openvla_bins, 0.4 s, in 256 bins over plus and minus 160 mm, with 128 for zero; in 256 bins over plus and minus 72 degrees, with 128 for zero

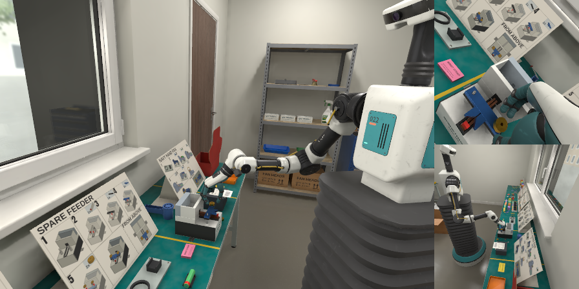R -20 253 1073, -5 96 27, -99 -1 -14, 34, tips 15 22 125, 24 71 125, 7 71 125, -10 40 65, -22 39 59. Base. Camera 1424, 4 -96 -27

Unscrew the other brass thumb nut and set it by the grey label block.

127 129 128 125 204 150 91 128 128 128 128 128 128 128 128 128 128 128 128 128 128 128 128 128 128
